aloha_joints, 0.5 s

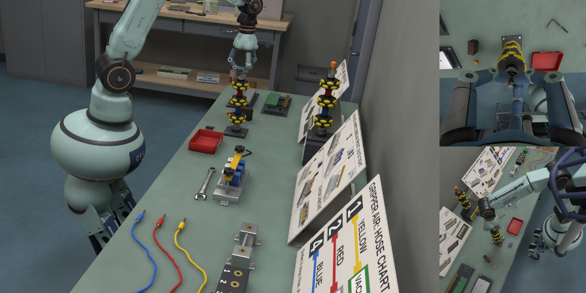R joints -37 13 96 -5 66 162, 377 274 259, 0 0 -100, -55 -83 0, 9, tips 0 -15 133, 9 5 131, -3 12 129. Torso joints 280. Base. Camera 635 -1489 755, -16 89 -42, 97 21 8
[-0.645, 0.218, 1.671, -0.087, 1.149, 2.832, 0.06, 0.000, -0.015, 0.133, 0.009, 0.005, 0.131, -0.003, 0.012, 0.129, 0.280, 0.000, 0.000, 0.000]

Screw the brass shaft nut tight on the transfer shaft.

[-0.654, 0.217, 1.669, -0.088, 1.153, 2.155, 0.17, 0.000, -0.021, 0.133, 0.019, 0.010, 0.132, -0.015, 0.012, 0.132, 0.280, 0.000, 0.000, 0.001]
